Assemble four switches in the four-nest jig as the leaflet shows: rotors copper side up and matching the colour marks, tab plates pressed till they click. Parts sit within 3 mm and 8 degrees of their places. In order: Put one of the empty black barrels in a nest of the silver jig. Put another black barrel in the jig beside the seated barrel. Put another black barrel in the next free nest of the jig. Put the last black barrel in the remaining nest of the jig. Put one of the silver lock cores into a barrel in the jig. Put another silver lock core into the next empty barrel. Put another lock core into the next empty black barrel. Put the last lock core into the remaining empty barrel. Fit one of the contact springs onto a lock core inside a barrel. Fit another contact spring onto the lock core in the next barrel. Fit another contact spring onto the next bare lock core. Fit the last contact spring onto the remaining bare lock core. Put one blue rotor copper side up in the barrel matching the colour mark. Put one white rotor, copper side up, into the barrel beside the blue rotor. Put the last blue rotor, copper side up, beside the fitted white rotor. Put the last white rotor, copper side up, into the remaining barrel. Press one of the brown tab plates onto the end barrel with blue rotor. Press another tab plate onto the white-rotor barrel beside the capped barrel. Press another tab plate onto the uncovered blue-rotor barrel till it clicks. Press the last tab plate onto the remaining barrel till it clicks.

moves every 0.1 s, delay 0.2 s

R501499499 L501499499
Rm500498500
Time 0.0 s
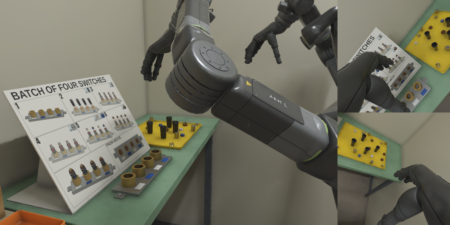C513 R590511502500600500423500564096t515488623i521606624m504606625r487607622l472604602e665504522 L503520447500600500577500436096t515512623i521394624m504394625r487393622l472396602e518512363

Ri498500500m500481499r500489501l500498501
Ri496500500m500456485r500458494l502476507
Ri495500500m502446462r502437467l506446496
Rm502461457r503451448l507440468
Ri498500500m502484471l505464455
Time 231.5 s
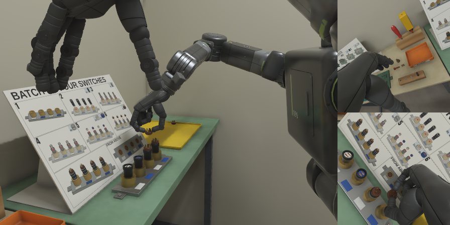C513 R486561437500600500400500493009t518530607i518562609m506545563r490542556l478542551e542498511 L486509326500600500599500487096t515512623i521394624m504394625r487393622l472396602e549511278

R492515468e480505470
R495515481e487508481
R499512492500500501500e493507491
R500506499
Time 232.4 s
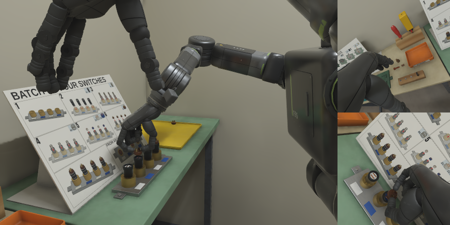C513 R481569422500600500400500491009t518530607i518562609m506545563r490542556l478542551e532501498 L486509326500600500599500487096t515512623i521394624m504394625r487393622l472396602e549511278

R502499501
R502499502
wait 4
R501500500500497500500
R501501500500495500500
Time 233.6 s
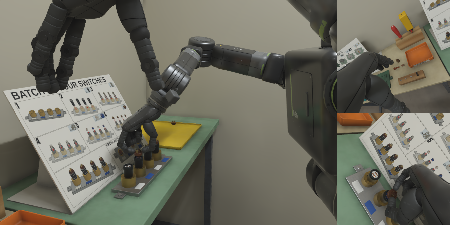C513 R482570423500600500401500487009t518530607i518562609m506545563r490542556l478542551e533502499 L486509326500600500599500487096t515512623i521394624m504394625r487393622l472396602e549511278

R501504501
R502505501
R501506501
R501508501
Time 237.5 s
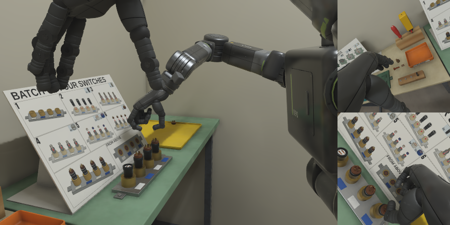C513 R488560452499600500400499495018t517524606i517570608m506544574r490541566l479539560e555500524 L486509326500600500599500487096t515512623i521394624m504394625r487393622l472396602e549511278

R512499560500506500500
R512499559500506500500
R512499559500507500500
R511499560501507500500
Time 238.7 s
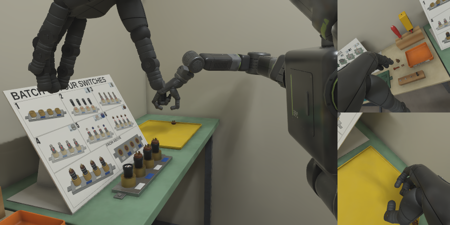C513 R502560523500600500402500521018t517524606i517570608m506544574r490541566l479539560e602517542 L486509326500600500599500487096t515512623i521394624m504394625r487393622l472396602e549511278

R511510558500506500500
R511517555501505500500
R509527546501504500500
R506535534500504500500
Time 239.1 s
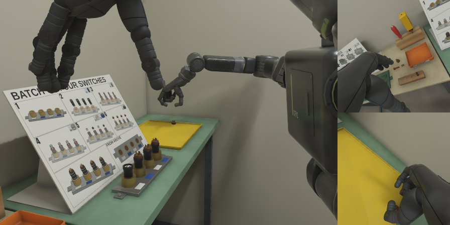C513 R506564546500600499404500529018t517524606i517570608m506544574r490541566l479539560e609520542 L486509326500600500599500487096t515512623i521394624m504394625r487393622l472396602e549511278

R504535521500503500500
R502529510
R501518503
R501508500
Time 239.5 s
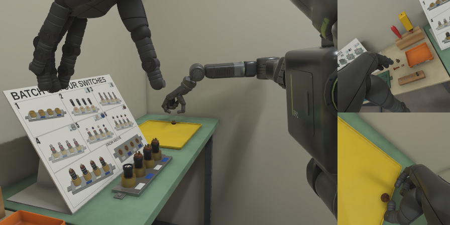C513 R509577559500600499406500533018t517524606i517570608m506544574r490541566l479539560e609521542 L486509327500600500599500487096t515512623i521394624m504394625r487393622l472396602e549511278

hold
R500499499
hold
hold
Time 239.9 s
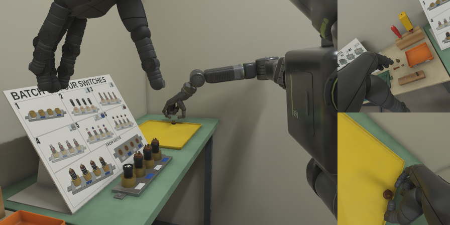C513 R509580559500600500406500533018t517524606i517570608m506544574r490541566l479539560e609521542 L486509327500600500599500487096t515512623i521394624m504394625r487393622l472396602e549511278

hold
R500499499
R499499498
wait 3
R499504500
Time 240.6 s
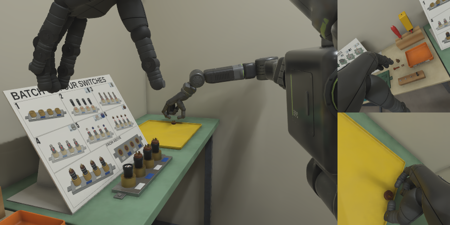C513 R509580559500600500406500533018t517524606i517570608m506544574r490541566l479539560e609521542 L486509327500600500599500487096t515512623i521394624m504394625r487393622l472396602e549511278

R498509501
R499512500
R500510500
R501506500
hold
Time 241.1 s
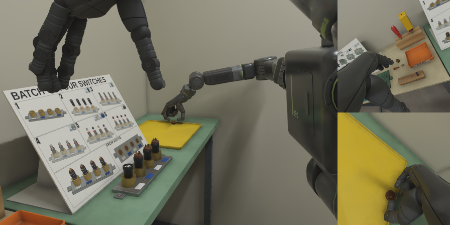C513 R508584559500600500406500533018t517524606i517570608m506544574r490541566l479539560e607521542 L486509327500600500599500487096t515512623i521394624m504394625r487393622l472396602e549511278

R500499500500501500500
hold
hold
hold
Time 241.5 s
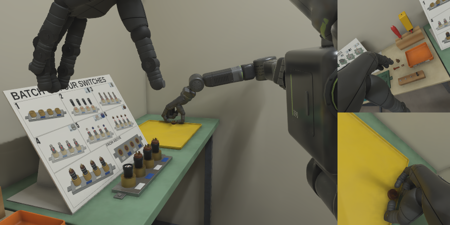C513 R508585559500600500406500534018t517524606i517570608m506544574r490541566l479539560e607521542 L486509327500600500599500487096t515512623i521394624m504394625r487393622l472396602e549511278

Rt501506500i501494499
Rt501511500i502488500
Rt501511500
Ri500495500
Rt500498498i500497497l500500499
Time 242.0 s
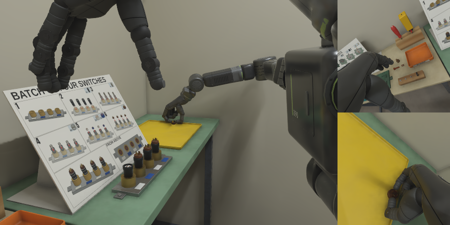C513 R508585559500600500406500534009t517530608i518563609m506544574r490541566l479539560e607521542 L486509327500600500599500487096t515512623i521394624m504394625r487393622l472396602e549511278

Rt500501496i501494495m500500497r500500497l501500498
Rt501504496i502492495l501500497
Rt501506497i501494497m500500497r500500497
R500496499t500507497i501492497m500500497r500500497l501500497
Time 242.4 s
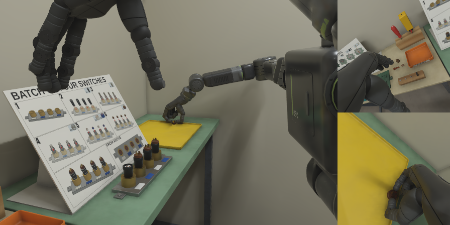C513 R508585559500600500406500534009t517529606i518562607m507544572r490541564l479539558e607521542 L486509327500600500599500487096t515512623i521394624m504394625r487393622l472396602e549511278

R500490499m500500497
R500481498i502491496m500500497r499500497l500500498
R500471496500499500500m500500497r499500497l500500498
R498463489
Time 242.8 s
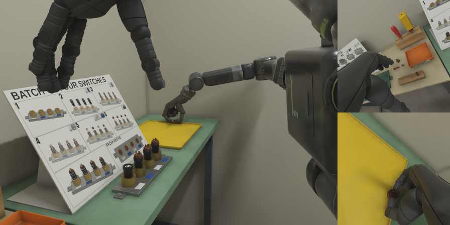C513 R508582559500600500406500534009t518530607i518562608m507544568r490540561l479539555e608521542 L486509327500600500599500487096t515512623i521394624m504394625r487393622l472396602e549511278

R496457479500498500500m500500497r500501497l500501498
R494459467501498500500
R492466455500498500500
R490478448500498500500m500501498r500501499l500501499
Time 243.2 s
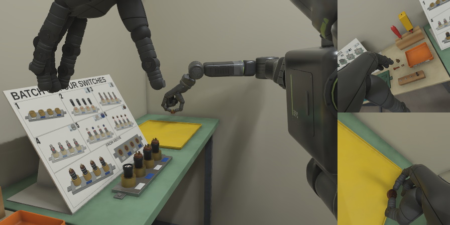C513 R507567552500600500405500532009t518530607i518562608m507544565r490541557l479540552e608520542 L486509327500600500599500487096t515512623i521394624m504394625r487393622l472396602e549511278

R489487444500498500500
R489493443500497499500
R489497442r500502499l500501499
R489498442500497500500e472490498
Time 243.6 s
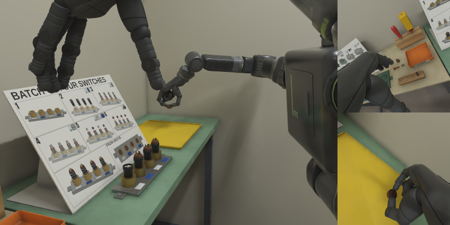C513 R502560531500600500404500529009t518530607i518562608m507545563r490542556l478541551e602518542 L486509326500600500599500487096t515512623i521394624m504394625r487393622l472396602e549511278

R489499442500497500500e469488497
R490499442499497500500e465488494
R490500443499497500500e461490491
R489499443499497500500e461489490
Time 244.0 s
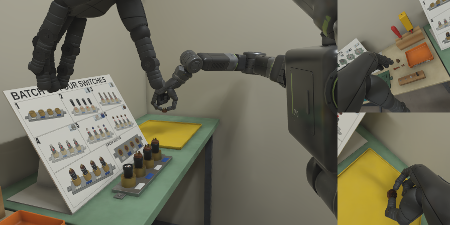C513 R497560508500600500403500526009t518530607i518562608m507545563r490543556l478542551e590514541 L486509326500600500599500487096t515512623i521394624m504394625r487393622l472396602e549511278

R489499443500497500500
R490499442500497500500
R490499442500497500500
R490499442500497500500e453488474
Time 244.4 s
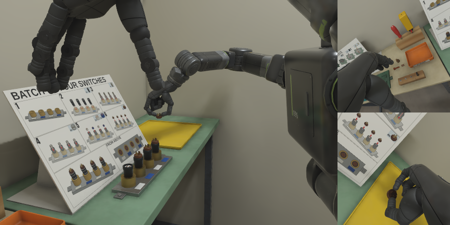C513 R493560485500600500402500522009t518530607i518562608m507545563r490543556l478542551e573510536 L486509326500600500599500487096t515512623i521394624m504394625r487393622l472396602e549511278

R489499443
R489499443500498501500
R490499443499497501500
R491499443499497500500e460493461
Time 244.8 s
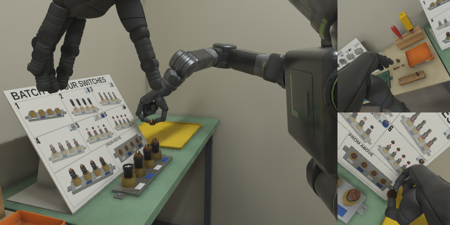C513 R488560462500600500402500519009t518530607i518562608m507545563r490543556l478542551e554506525 L486509326500600500599500487096t515512623i521394624m504394625r487393622l472396602e549511278

R490499444500497500500e462493458
R490499443e464493454
R490500444500498501500e468497454
R490501443499498501500e471499452
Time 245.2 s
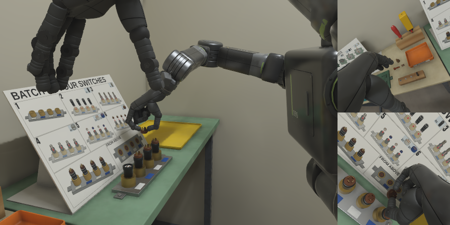C513 R483561439500600500401500515009t518530607i518562608m507545563r490543556l478542551e539504509 L486509326500600500599500487096t515512623i521394624m504394625r487393622l472396602e549511278

R490504445499498500500
R492507450499498500500
R493512458
R495514470500499501500
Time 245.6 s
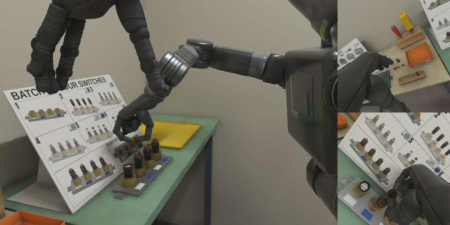C513 R479562417501600500401501512009t518530607i518562608m507545563r490543556l478542551e528504490 L486509326500600500599500487096t515512623i521394624m504394625r487393622l472396602e549511278

R497515483
R500511493
R501506499
hold
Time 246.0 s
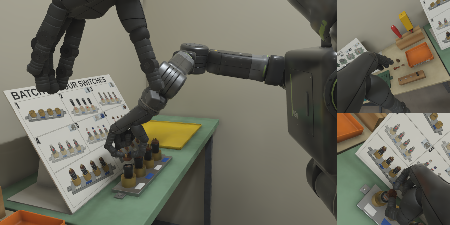C513 R477568408500600500401500512009t518530607i518562608m507545563r490543556l478542551e525508481 L486509326500600500599500487096t515512623i521394624m504394625r487393622l472396602e549511278

hold
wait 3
R502498502
Re500496498
hold
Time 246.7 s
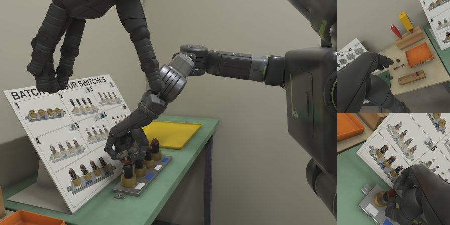C513 R477569408500600500401500512009t518530607i518562608m507545563r490543556l478542551e524509481 L486509326500600500599500487096t515512623i521394624m504394625r487393622l472396602e549511278

hold
hold
R501500501
R501502502
R501503502
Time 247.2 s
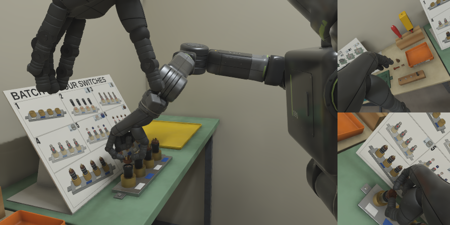C513 R477568408500600500401500512009t518530607i518562608m507545563r490543556l478542551e525508481 L486509326500600500599500487096t515512623i521394624m504394625r487393622l472396602e549511278

R501504502
R501504501
R501504501
R501504501
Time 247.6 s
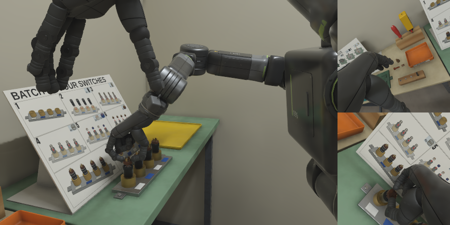C513 R477570409500600500401500512009t518530607i518562608m507545563r490543556l478542551e524509482 L486509326500600500599500487096t515512623i521394624m504394625r487393622l472396602e549511278

R501504501
R502506501
R501508501
R501509501
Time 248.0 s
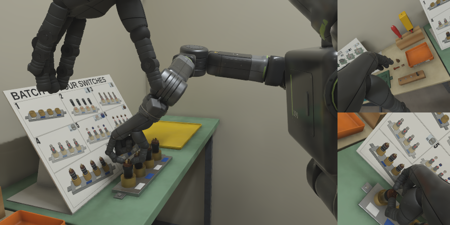C513 R477571409499600500401499512009t518530607i518562608m507545563r490543556l478542551e524509482 L486509326500600500599500487096t515512623i521394624m504394625r487393622l472396602e549511278

R501511501
R502511501
R502511501
R501509501
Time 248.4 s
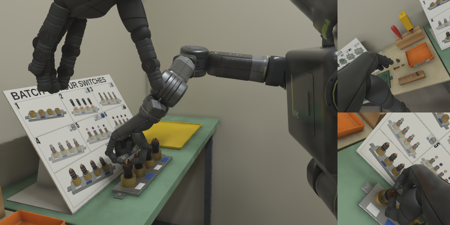C513 R477572409499600500401499512009t517530606i518563608m507545563r490543556l478542551e524510482 L486509326500600500599500487096t515512623i521394624m504394625r487393622l472396602e549511278

R501506501
R501503501
R502501501
R502499501
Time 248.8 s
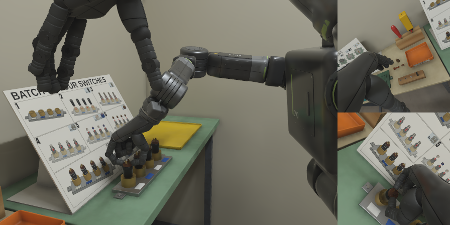C513 R477572409499600500401499512009t517530606i518563607m507545563r490543556l478542551e524510481 L486509326500600500599500487096t515512623i521394624m504394625r487393622l472396602e549511278

R502497501
R502497501
R501497501
Rt501506496i501491496
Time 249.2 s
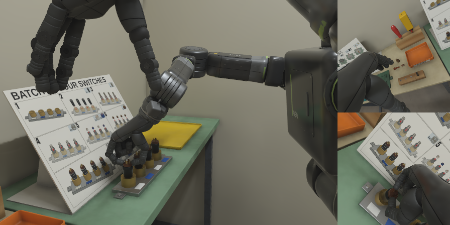C513 R477572409500600500401500512009t517530607i518563608m507545563r490543556l478542551e524510482 L486509326500600500599500487096t515512623i521394624m504394625r487393622l472396602e549511278

hold
hold
hold
hold
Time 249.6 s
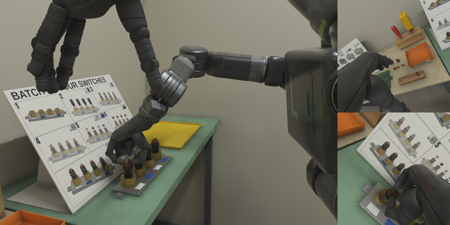C513 R477572409500600500401500512009t518530606i518562608m507545563r490543556l478542551e524510482 L486509326500600500599500487096t515512623i521394624m504394625r487393622l472396602e549511278

Rt500504498i501493497
Rt500502499i500497499
Rt500499500i500501500
Rt500498500
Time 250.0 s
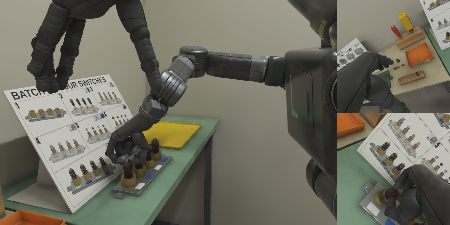C513 R477572409500600500401500512009t518530607i518562609m507545563r490543556l478542551e524510482 L486509326500600500599500487096t515512623i521394624m504394625r487393622l472396602e549511278

Rt500497500i500502500
Rt500497500i500503500
Rt499495500i499507499m500499502r500499501l500499501
Rt499494500i499508499m500499505r500499502l501497503
